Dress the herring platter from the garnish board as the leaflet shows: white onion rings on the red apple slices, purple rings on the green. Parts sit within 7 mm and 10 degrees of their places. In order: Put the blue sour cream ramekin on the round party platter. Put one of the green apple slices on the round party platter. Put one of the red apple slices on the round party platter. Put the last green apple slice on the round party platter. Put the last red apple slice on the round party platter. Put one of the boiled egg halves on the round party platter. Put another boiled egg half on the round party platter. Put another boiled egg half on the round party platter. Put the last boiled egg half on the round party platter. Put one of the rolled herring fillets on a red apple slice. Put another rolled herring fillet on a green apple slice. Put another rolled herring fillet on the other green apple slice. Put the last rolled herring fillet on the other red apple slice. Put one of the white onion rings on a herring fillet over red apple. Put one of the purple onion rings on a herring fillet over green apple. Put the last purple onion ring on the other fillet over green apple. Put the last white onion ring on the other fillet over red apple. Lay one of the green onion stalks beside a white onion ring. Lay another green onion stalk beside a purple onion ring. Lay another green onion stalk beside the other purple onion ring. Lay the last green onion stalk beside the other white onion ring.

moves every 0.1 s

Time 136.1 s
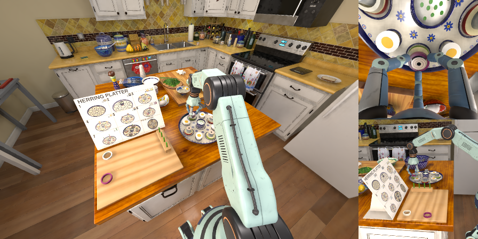C544 R524643412500600500402500480043t500472646i527515646m475515646e535552331

R500509500
R500505500t500503499i496498499m504497499
R500503500t500501500i499499500m501499500
R500502500t500499500i501501500m499501500
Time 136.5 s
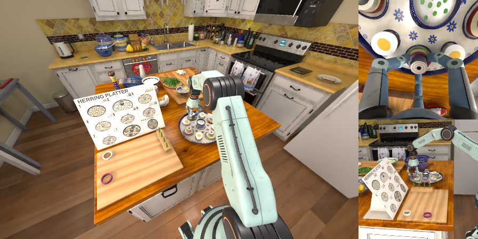C544 R524646412500600500402500480043t500471646i527515647m475515647e534553331

Rt500497500i503501500m497502500
Rt500495500i504502500m496503500
Rt500494500i504503500m495503500
Ri502502500m497502500
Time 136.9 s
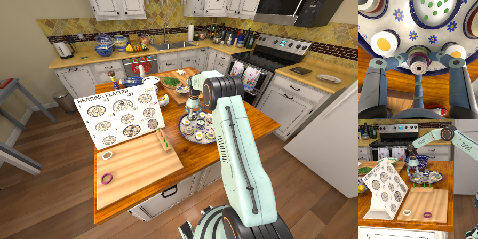C544 R524646412500600500402500480053t500466646i531517647m471518647e534553331

R500499500
R500493500
R500485500
R498475498
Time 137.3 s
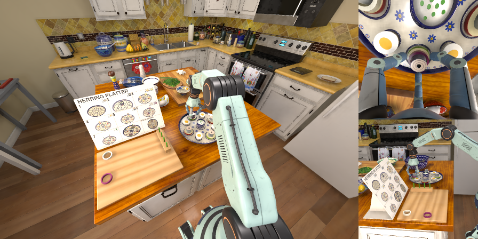C544 R524643412500600500402500480056t500464646i531518647m469518647e535551331

R495468495t500499500i501500500m499500500
R486467486
R476471476
R469477469
